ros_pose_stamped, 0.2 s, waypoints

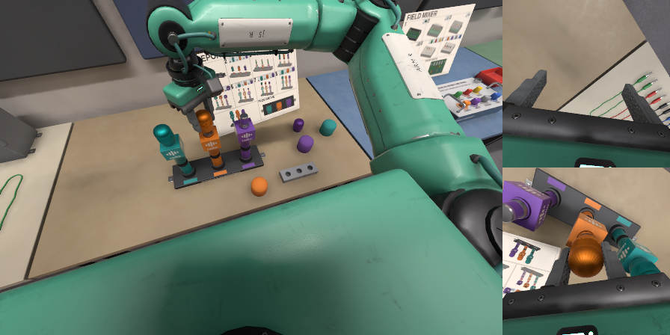R 476 3 238, 0 -1 -100, -61 80 -1, 43. L 448 460 297, -1 0 -100, -60 80 1, 110. Base. Camera 119 -18 566, 48 -15 -86, -30 -95 0
right_pose: {position: {x: 0.4764, y: 0.0028, z: 0.2382}, orientation: {x: 0.319, y: -0.948, z: 0.004, w: 0.003}}
right_gripper: {position: 0.0427}
left_pose: {position: {x: 0.4481, y: 0.4599, z: 0.2970}, orientation: {x: 0.319, y: -0.948, z: -0.003, w: 0.005}}
left_gripper: {position: 0.1100}
base: {forward: 0.0000, left: 0.0000, turn_left: 0.000}

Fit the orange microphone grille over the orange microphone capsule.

right_pose: {position: {x: 0.4763, y: 0.0031, z: 0.2234}, orientation: {x: 0.319, y: -0.948, z: 0.003, w: 0.003}}
right_gripper: {position: 0.0332}
left_pose: {position: {x: 0.4479, y: 0.4597, z: 0.2971}, orientation: {x: 0.319, y: -0.948, z: -0.003, w: 0.005}}
base: {forward: 0.0001, left: -0.0001, turn_left: 0.001}
